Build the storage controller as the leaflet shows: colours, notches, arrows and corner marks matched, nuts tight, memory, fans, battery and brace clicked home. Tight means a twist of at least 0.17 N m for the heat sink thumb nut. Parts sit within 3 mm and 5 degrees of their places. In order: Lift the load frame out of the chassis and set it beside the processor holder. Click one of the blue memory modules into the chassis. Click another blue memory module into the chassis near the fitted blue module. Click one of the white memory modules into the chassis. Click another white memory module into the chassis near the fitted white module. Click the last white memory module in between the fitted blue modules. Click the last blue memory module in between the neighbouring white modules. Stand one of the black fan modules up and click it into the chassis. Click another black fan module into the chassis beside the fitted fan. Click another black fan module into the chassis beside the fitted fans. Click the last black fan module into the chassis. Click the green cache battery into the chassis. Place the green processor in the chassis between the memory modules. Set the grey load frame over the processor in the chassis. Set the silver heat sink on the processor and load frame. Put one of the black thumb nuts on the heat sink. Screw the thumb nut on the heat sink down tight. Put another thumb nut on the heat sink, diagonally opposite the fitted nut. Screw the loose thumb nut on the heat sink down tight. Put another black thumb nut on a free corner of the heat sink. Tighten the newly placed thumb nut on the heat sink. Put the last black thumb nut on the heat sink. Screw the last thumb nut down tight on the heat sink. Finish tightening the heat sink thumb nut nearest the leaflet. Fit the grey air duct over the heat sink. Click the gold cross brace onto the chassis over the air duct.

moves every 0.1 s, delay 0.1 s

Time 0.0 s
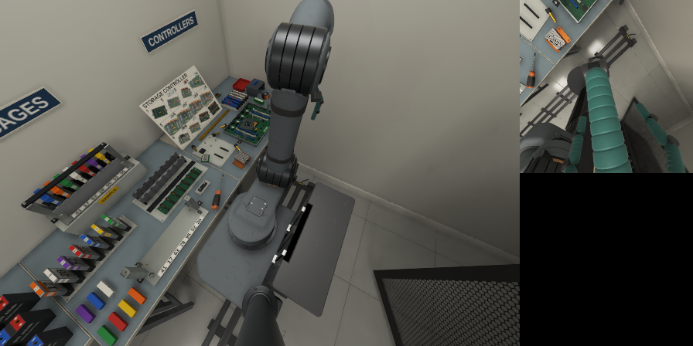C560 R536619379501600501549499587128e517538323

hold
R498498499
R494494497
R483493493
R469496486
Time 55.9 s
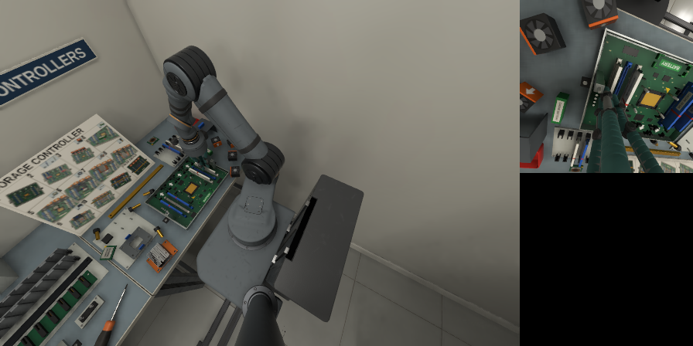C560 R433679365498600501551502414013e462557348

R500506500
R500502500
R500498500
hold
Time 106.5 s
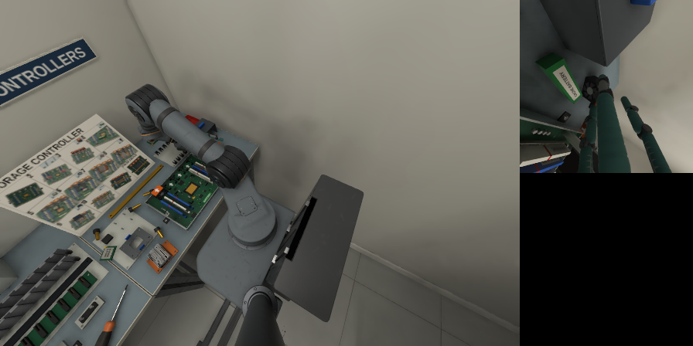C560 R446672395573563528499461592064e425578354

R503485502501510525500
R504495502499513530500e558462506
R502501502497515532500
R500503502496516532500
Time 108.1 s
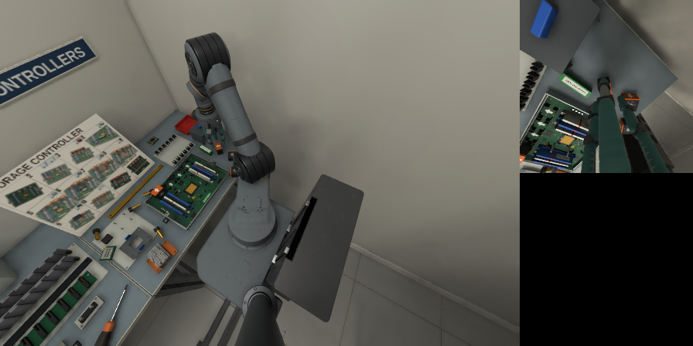C560 R447672396500600500564500577048e470556362

hold
R500507500
R499513500
R499515500500501499500
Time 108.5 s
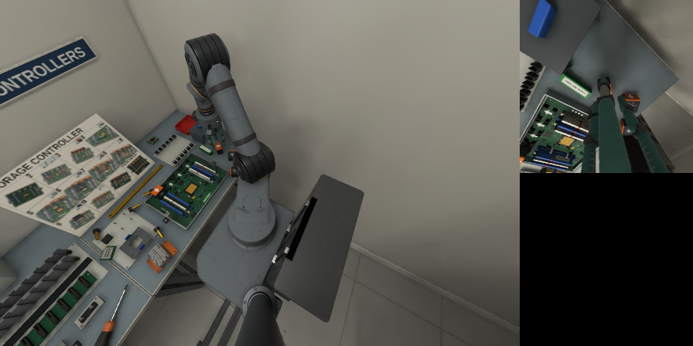C560 R447674396500600500564500577048e470557362

R499513500
R499508500500500500500
hold
hold
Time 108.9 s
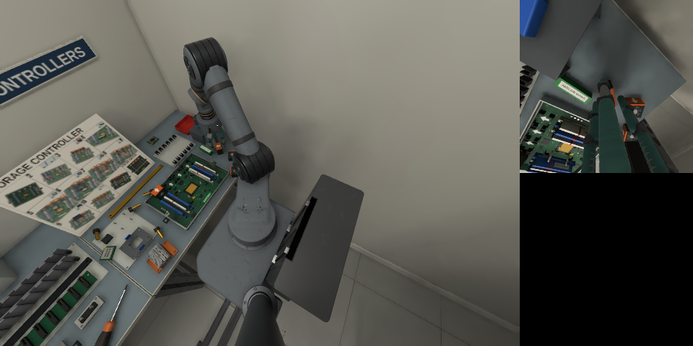C560 R447678396501600500564500577048e468560365

R500500501500500500480
hold
R500500500
hold
hold
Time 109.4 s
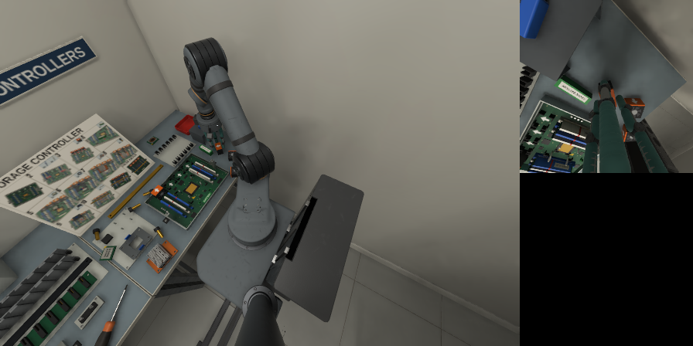C560 R447678396501600500564500577037e468560365

hold
hold
hold
hold
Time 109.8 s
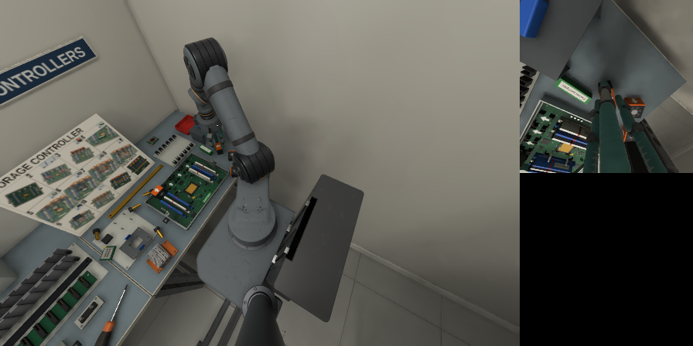C560 R447678396501600500564500577035e468560365

hold
R500494500
R500487500
R499477498500501500500
R496468496500502500500
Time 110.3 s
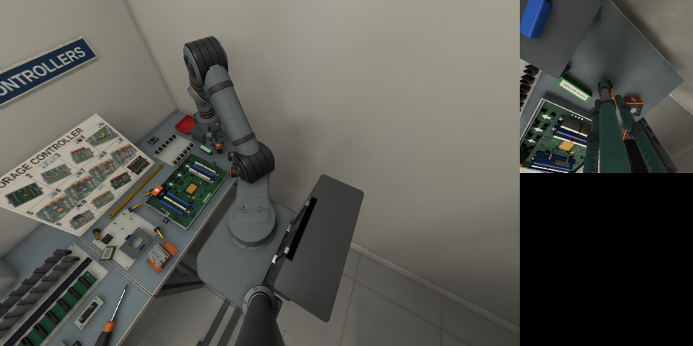C560 R447676396501600500564500577035e469558363

R487468487500506500500
R477475477500510500500
R468486468500515499500
R463496464500518499500
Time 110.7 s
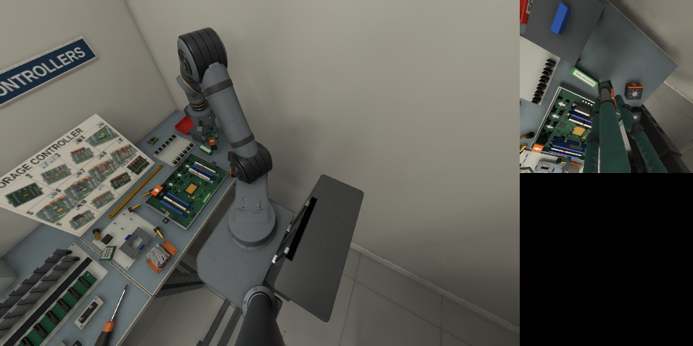C560 R441663391500600500571500570035e469551355

R460500462500518500500
R461501461499518500500
R462500461499519500500
R461500461500519500500
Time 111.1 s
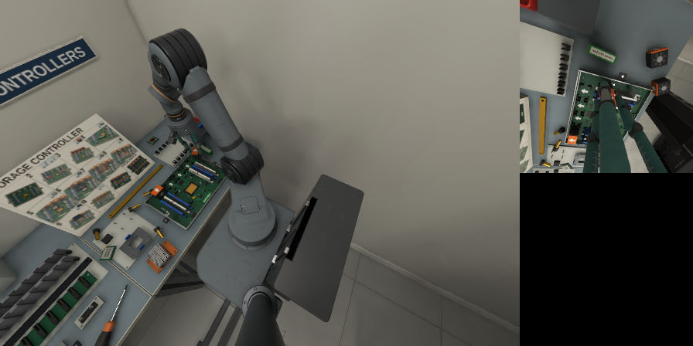C560 R422662372501600500589499545035e455549343

R461500461500518500500
R461500462500518500500e476503481
R461500462500519501500e476504481
R465504465500517501500e475505482
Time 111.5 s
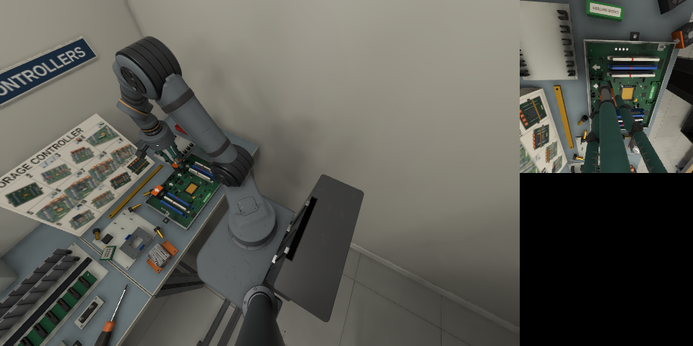C560 R404662355501600500598499518035e443550334

R474515474500512500500e476509489
R485524485500507500500
R494523495500503501500
R500515500
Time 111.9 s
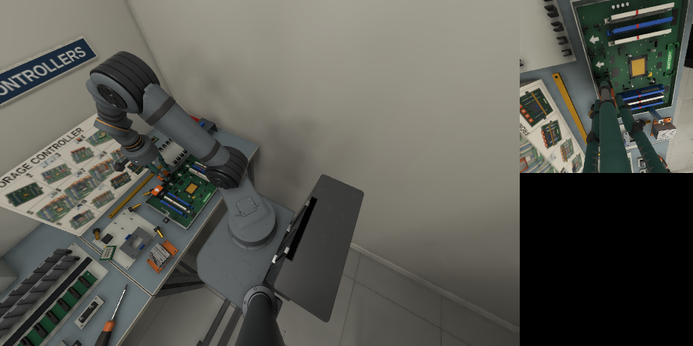C560 R395669345501600500600499502035e433555331

R501507501
hold
R500500500
hold
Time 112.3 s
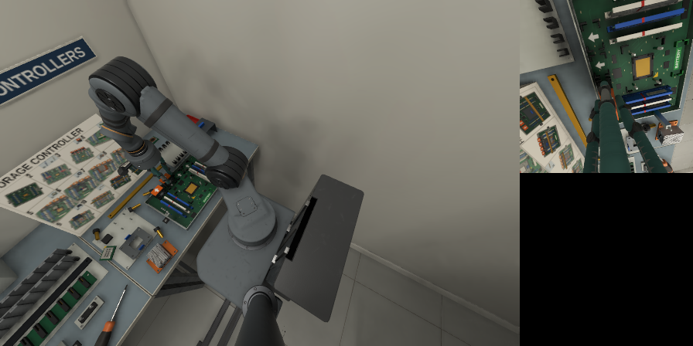C560 R395672345500600500600500502035e433555332

hold
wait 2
R500503500499500501500
R500506500499500502500
R500508500
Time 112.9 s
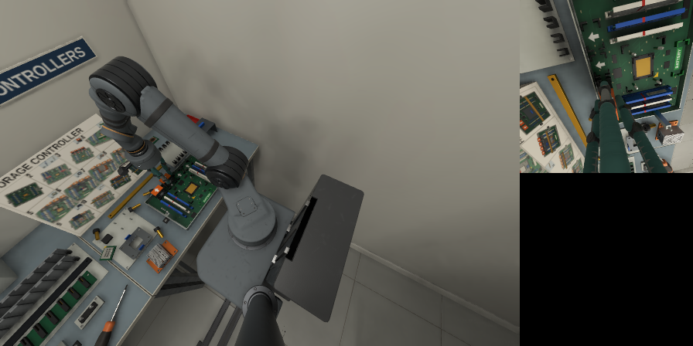C560 R394673345500600500600500502035e433556332

R500508500
R500510500
R500511500
R500511500
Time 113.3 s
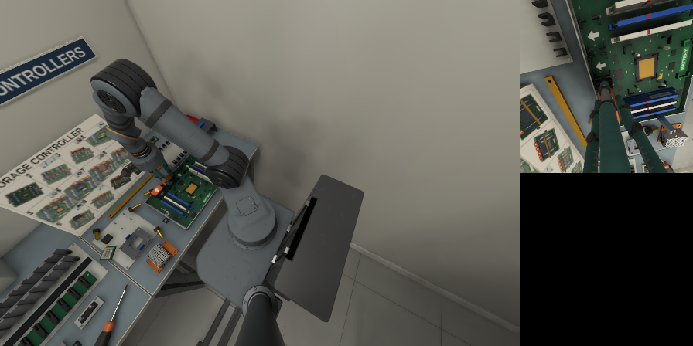C560 R394676345499600499600501502035e431558333

R500515500
R500515500500500500500
R500515500
hold
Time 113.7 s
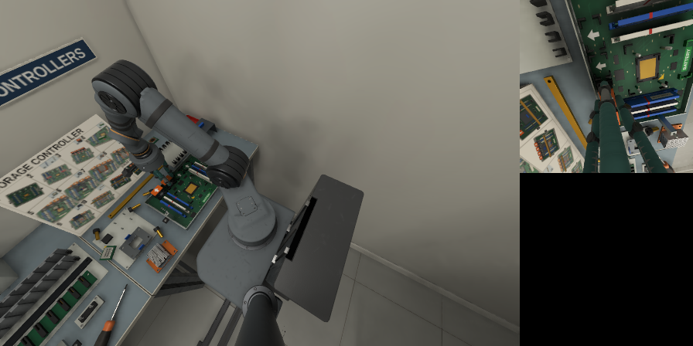C560 R393677345497600499600503502035e430558334

hold
R500511500
R500506500
R500502500
R500498500
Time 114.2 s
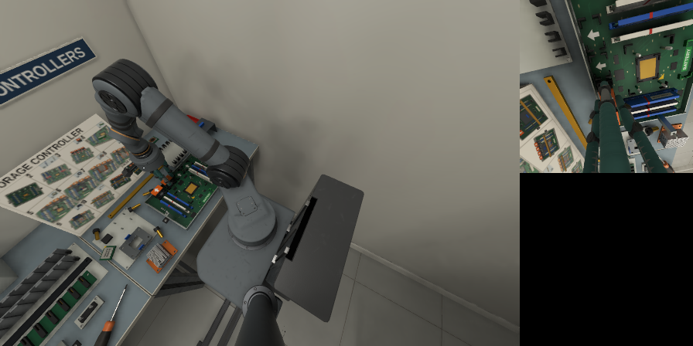C560 R394676345497600498600503502035e431557334

hold
hold
hold
R500498500500500499510
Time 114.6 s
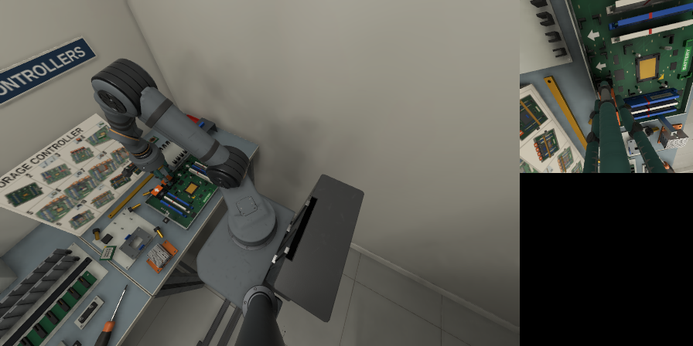C560 R395676345498600499600502502035e432557333

R500498500500500499508
hold
R500500500
hold
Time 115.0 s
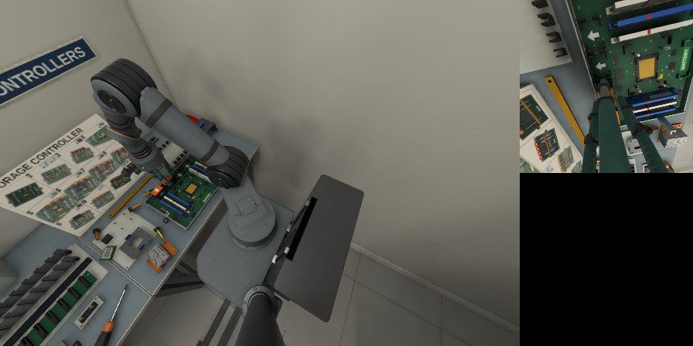C560 R394676345498600499600502502046e432557333

hold
hold
hold
R500494500
R500486500
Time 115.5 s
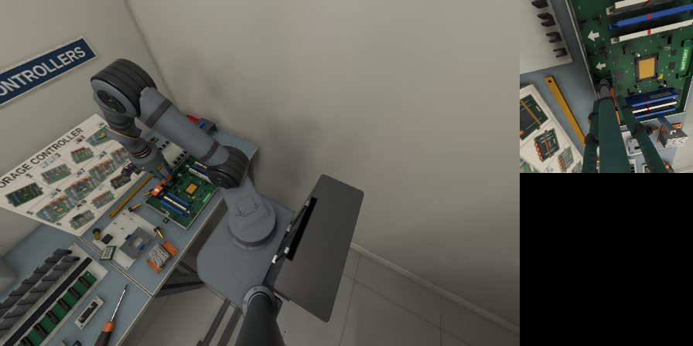C560 R395676345499600499600501502044e432557333

R503475500500501500500
R507467501500503498523
R518466503500507494500
R530471506501512489500
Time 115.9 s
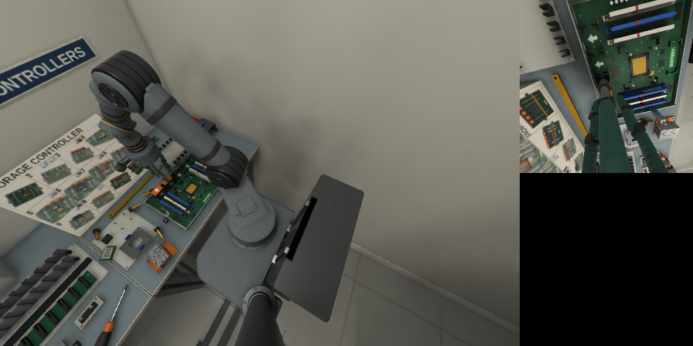C560 R397664345500600499600500499046e439550331

R544482510503518485500
R555492512505523481500
R560498512507524480500
R561500513509524479500
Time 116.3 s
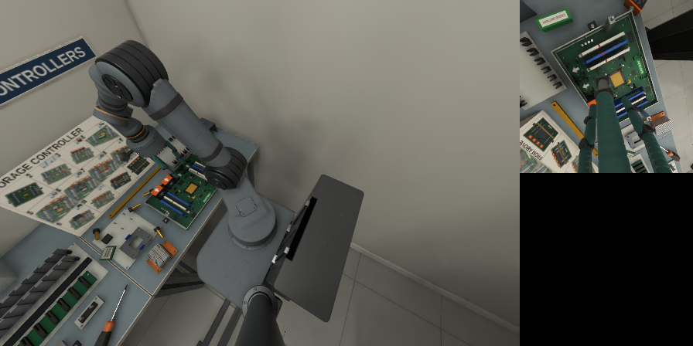C560 R417657350523597501593479470067e443548331

R560499513511523479500
R560499512512522480500
R560501512514521480500
R558504512515520480500
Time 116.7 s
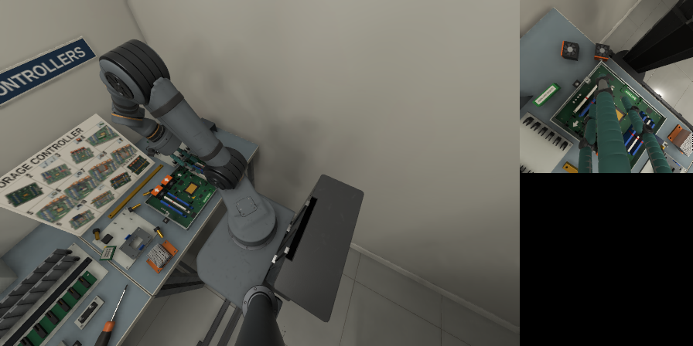C560 R440656354547588503572464440067e442549334

R548514511514516484500
R536525508511511488500
R523533505507506492500
R512535502504503496500
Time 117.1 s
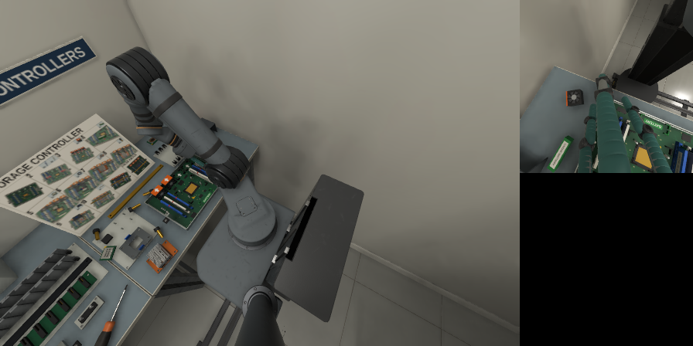C560 R461663359567574504545464418067e436556341

R504528501
R501518500
R500508500
hold
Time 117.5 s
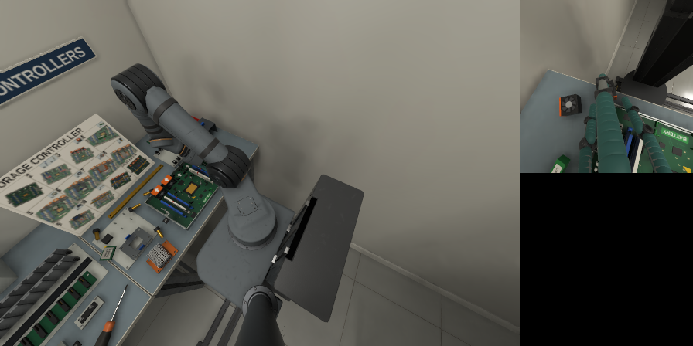C560 R464675359570571504541465416067e429566346

hold
hold
hold
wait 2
R500496500
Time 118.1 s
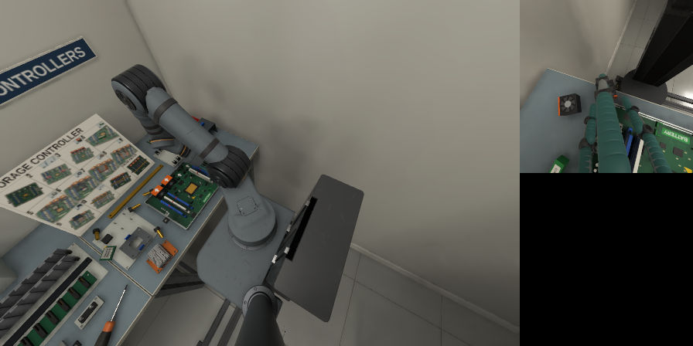C560 R464675359570572505541465416067e429566346

R501491500500500501500
R505487500499500507500
R509486501499500513500
R513496501499499516500
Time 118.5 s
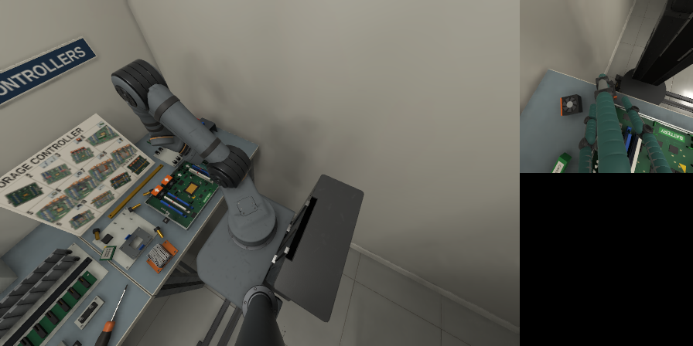C560 R465672359566575504543467416067e434561345

R512508501499499516500
R506512501499500510500
R502510501
R500506500
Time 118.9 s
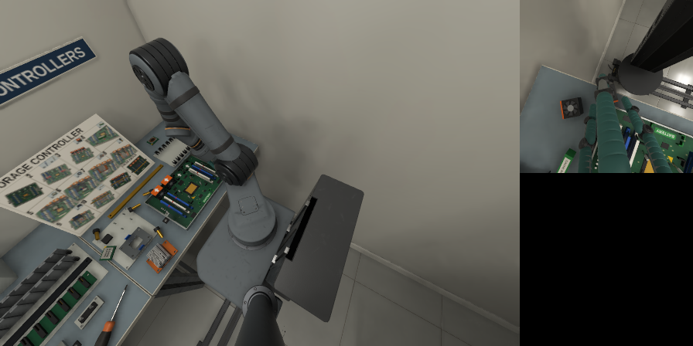C560 R469673360549587504550476417067e448553346

hold
hold
R500500500
hold
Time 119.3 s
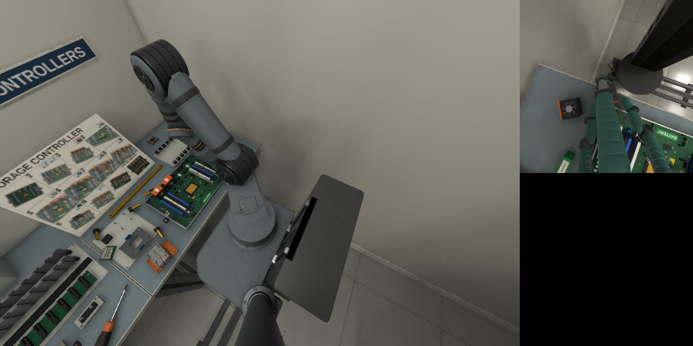C560 R469674360549587504550475417067e447554346

hold
hold
R503505500
R506511500
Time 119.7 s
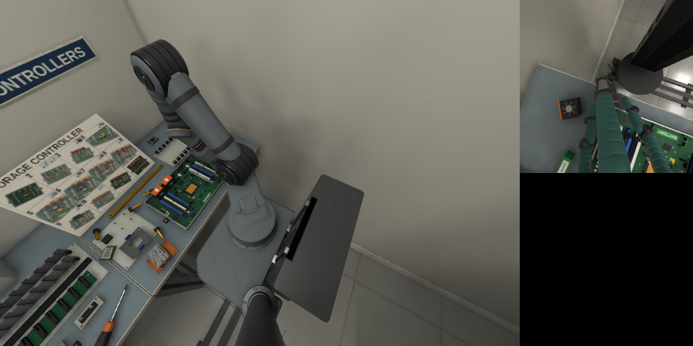C560 R470675360549587504550476417067e447555347

R507513501500500499500
R507512501
R504507500e502507503
R501502500500500500480
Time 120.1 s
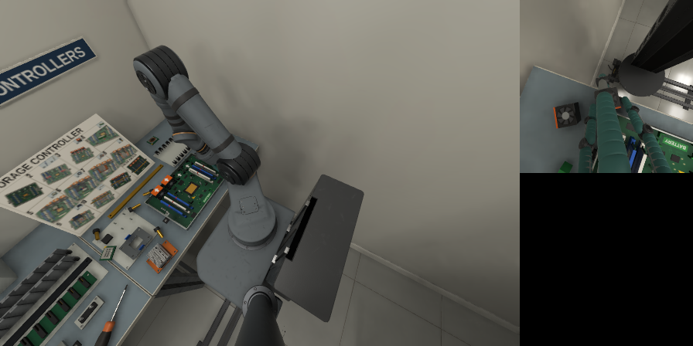C560 R473680360550586504550475417067e445558350

R501501500
hold
hold
hold
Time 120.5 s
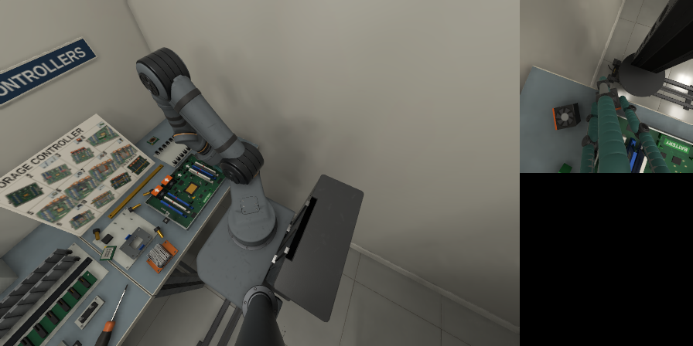C560 R473681360550587504550475417055e446559350

hold
hold
hold
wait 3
R500494500
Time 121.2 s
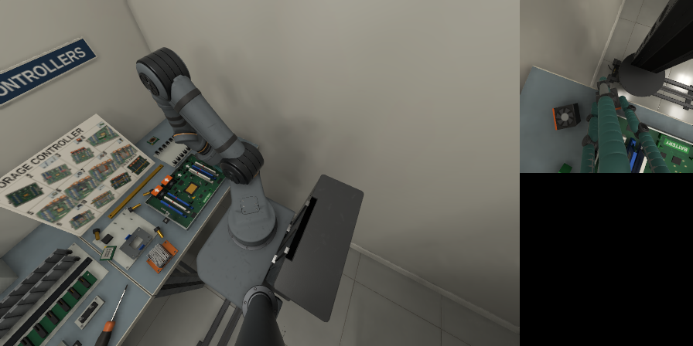C560 R473681360550587504550475417054e446559350

R500487501
R498477505
R495470511500499500500
R489476526500496500500
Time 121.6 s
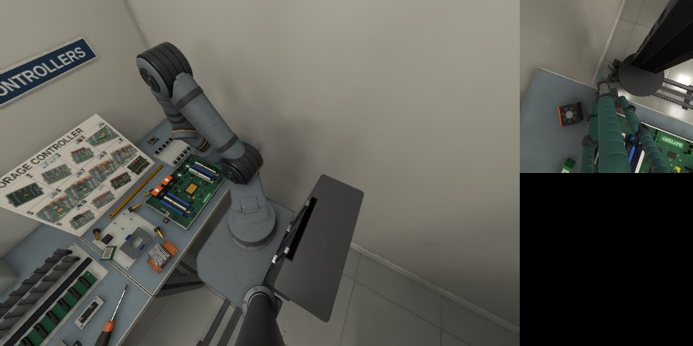C560 R472675361550587504550475417054e450555348

R484486541500494499500
R480494550500493499500
R478499553500492500500
R479503553501492500500
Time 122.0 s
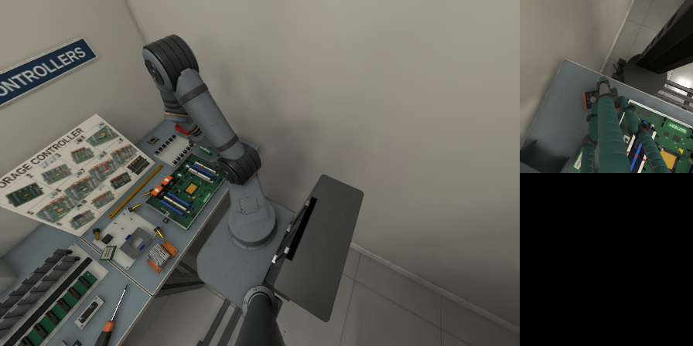C560 R465667379549587507557474422054e452555353

R480507550501492500500
R485518537501493500500
R491527523
R496524512502498501500
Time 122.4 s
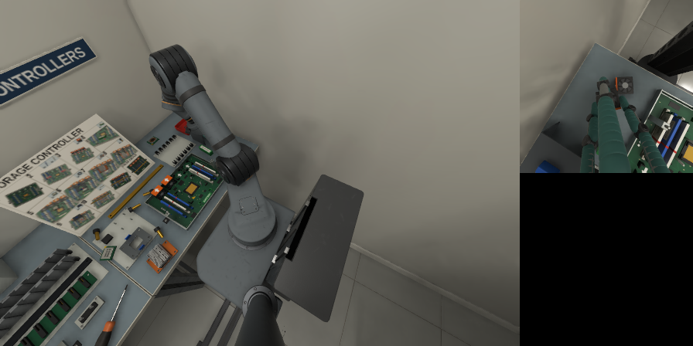C560 R458671397549587511564473428054e448563360

R498517504
R500510500
R500506500500499500500
R500504500
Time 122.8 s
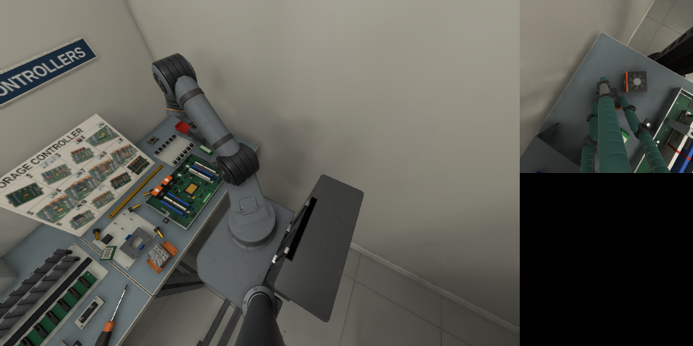C560 R457680400548587514565475428054e445569364

R500504500
hold
R500501500
hold
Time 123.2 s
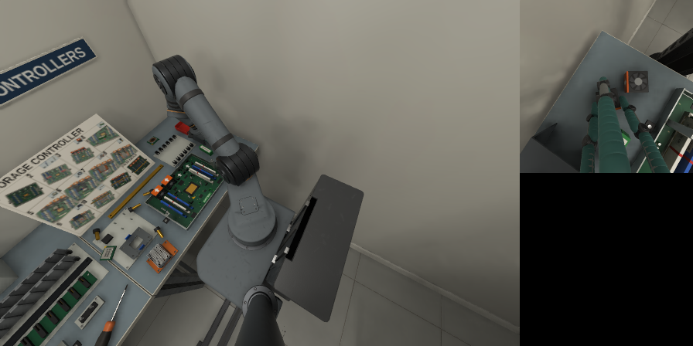C560 R457681400548587514565475429053e444569364

hold
R500501500500500500510
hold
hold
hold
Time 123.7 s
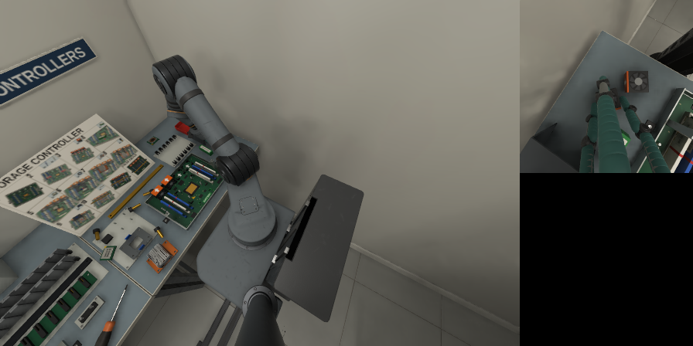C560 R457681400548587514566475429061e444569364

hold
hold
R500494500
R499487499500500499503
R494479498501500495500
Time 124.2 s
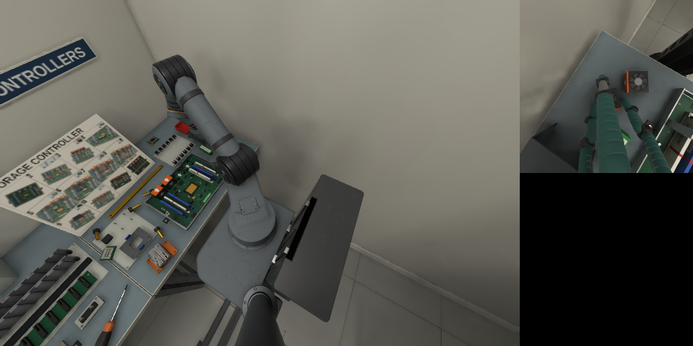C560 R457680400548587514566475429064e445569364

R488476497503500490500
R480486494505500484500
R478500493505500481500
R486510496503500487500
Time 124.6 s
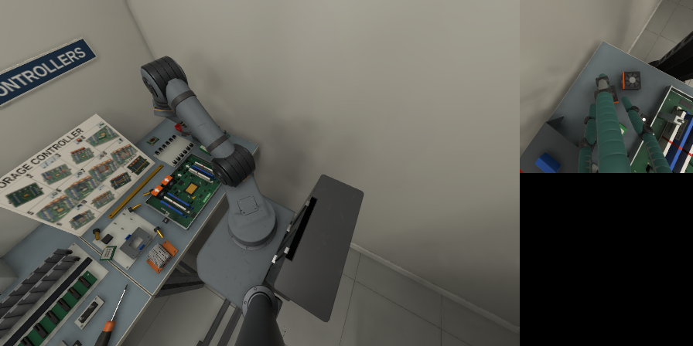C560 R452672399559579517562469428067e436570359

R496512499
R502507500
hold
hold
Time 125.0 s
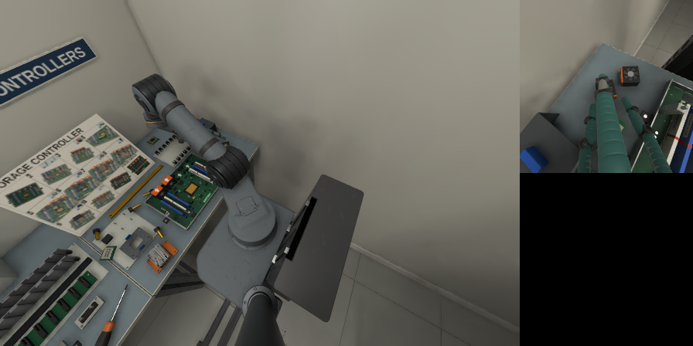C560 R448676397568571519558464427067e427579359

hold
hold
hold
hold
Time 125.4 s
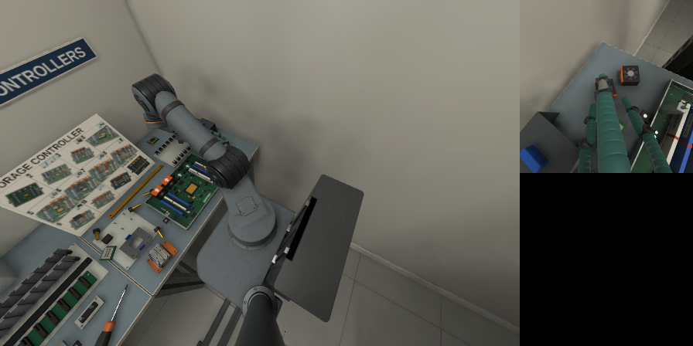C560 R448676397568571519558464427067e428579359

hold
R503503501
R505505502501500500500
R508508503
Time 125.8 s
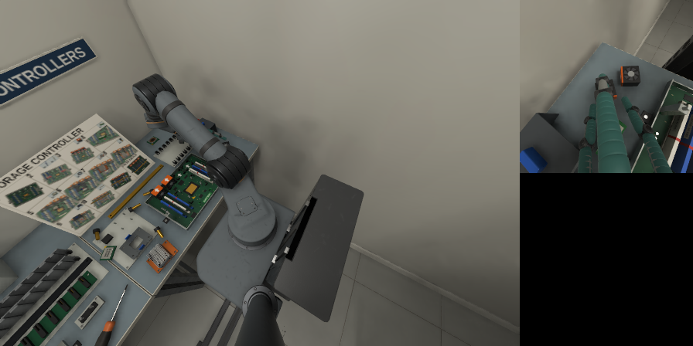C560 R449677398568571519558464427067e428579359

R509510504500500501500
R509509504
R507506502
R503503501
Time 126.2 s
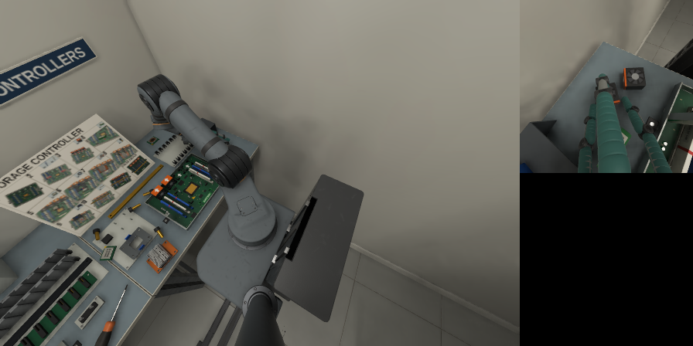C560 R453681399567571519558465426067e430581361

R500501500501500500480
R500500500
hold
R501500501
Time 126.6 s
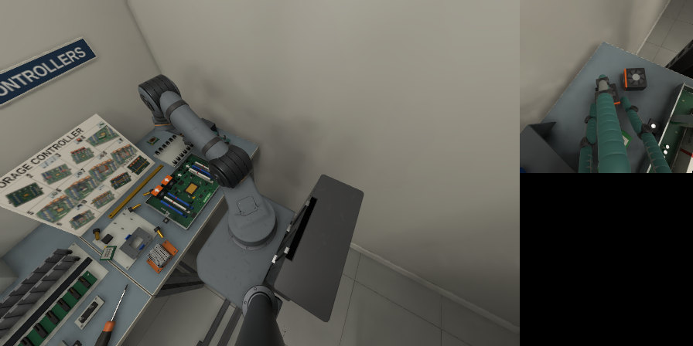C560 R453681399567571520558466426056e430581362

hold
hold
hold
hold
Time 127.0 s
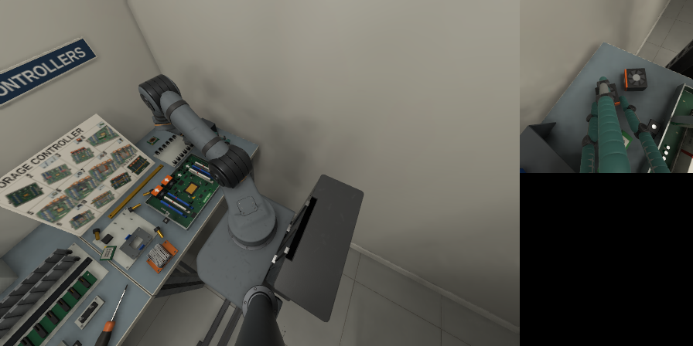C560 R454681399567571520558466426054e430581362

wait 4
R500495500
R500488500499500501500
R499477498496498502500
R499470497492496503500
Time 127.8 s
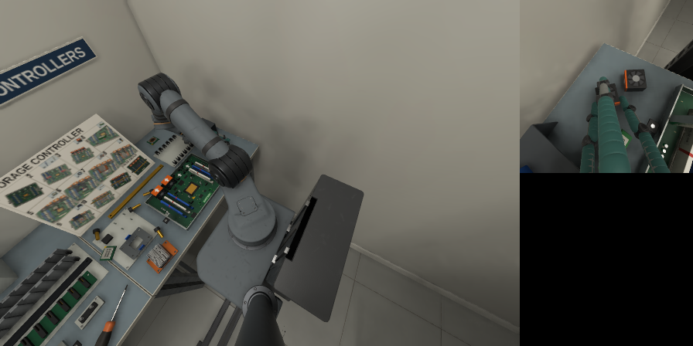C560 R453677399567572519559465427054e432576360

R498474495484491508500
R498483493476486512500
R498493493473483515500
R497499492473481517500
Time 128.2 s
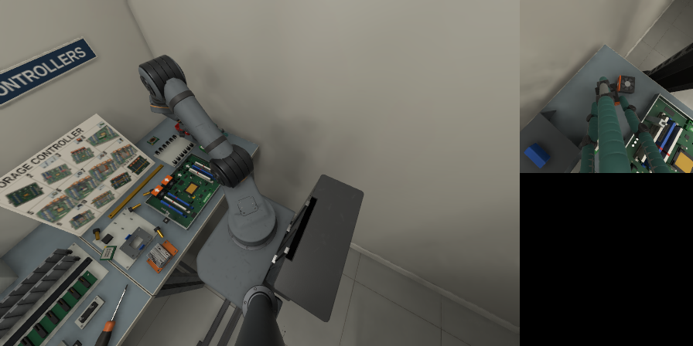C560 R452668397556582511572458444054e441566359

R496501492474479519500
R495501492476479521500
R495501492478479523500
R496502492479479524500
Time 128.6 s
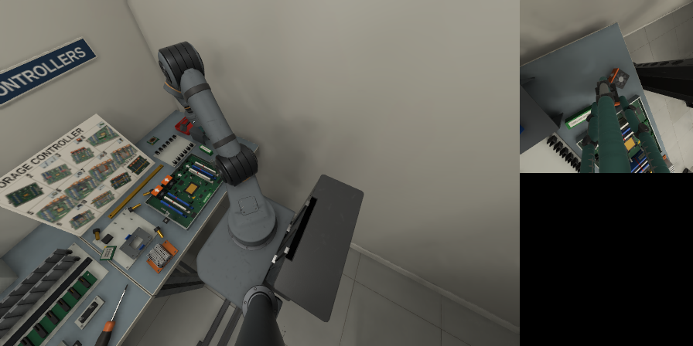C560 R451667394531594490593467486054e454561363

R495504493481478525500
R495508493484479525500
R496517494488484521500
R498525496492489515500
